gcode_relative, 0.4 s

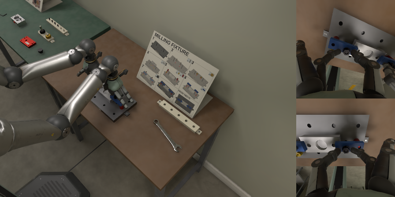R 632 -94 95, 0 0 -100, 9 -100 0, 24, tips 0 -22 145, 23 97 134, 0 20 146, -23 101 130. L 630 68 94, -1 0 -100, 30 -95 0, 25, tips 0 23 145, 23 -99 132, 0 -20 146, -23 -98 133. Base. Camera 182 -778 1158, 42 42 -81, 70 -71 0

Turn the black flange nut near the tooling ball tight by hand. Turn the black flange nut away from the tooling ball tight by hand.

T1 G91 G1 X0.7 Y0.8 Z-0.4 A0.1 B0.0 C47.9 S19.7
T1 M100 (thumb) 0.0 4.0 -0.9
T1 M100 (middle) 0.0 -2.3 0.1
T1 M100 (ring) 0.0 1.3 -1.4
T2 G91 G1 X-1.0 Y-0.9 Z-0.4 A0.1 B0.2 C47.8 S20.9
T2 M100 (thumb) 0.0 -4.4 0.1
T2 M100 (index) 0.0 -1.0 -0.9
T2 M100 (middle) 0.0 1.9 0.1
T2 M100 (ring) 0.0 -2.4 -1.6
